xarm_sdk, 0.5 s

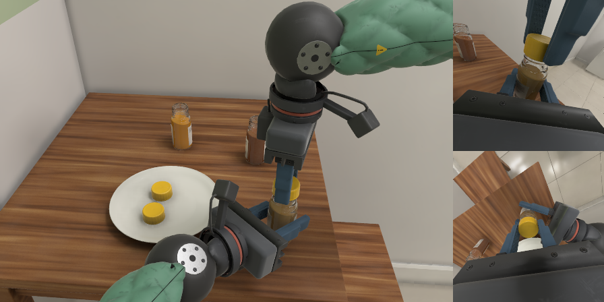R 740 -274 894, 0 0 -100, -49 87 0, 38. L 741 -291 822, 0 -98 -18, -100 0 0, 41. Camera 472 75 1266, 61 -53 -59, -66 -76 1
right.set_servo_cartesian([739.5, -273.6, 893.7, 179.9, 0.1, -150.8])
right.set_gripper_position(291)
left.set_servo_cartesian([740.7, -291.2, 822.5, -179.0, -79.9, -90.9])
left.set_gripper_position(318)

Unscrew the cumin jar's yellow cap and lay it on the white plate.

right.set_servo_cartesian([756.8, -267.6, 912.9, 179.8, 0.1, -161.9])
right.set_gripper_position(215)
left.set_servo_cartesian([740.7, -291.0, 822.8, -179.6, -79.9, -90.3])
left.set_gripper_position(10)
